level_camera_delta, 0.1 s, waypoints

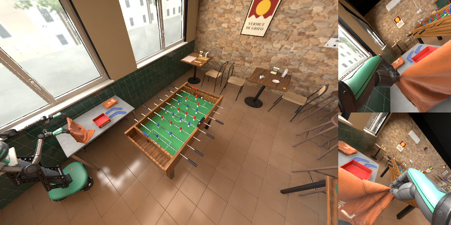R -1320 1129 761, 38 86 34, 64 -51 58, 0, tips 16 41 124, 23 53 127, 3 48 126, -13 47 121, -28 49 109. L -1566 1179 1046, 37 87 33, -64 50 -58, 0, tips 15 -38 126, 22 -52 126, 9 -53 126, -13 -47 121, -28 -49 109. Base. Camera 1436, -4 74 67, 100 6 0

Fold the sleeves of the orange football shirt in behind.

R476529480499500501500t505540476i495474487m502488492l500500500 L476528480499500502501t506454474i497526487m496514493r500500500l500500500 B500500500
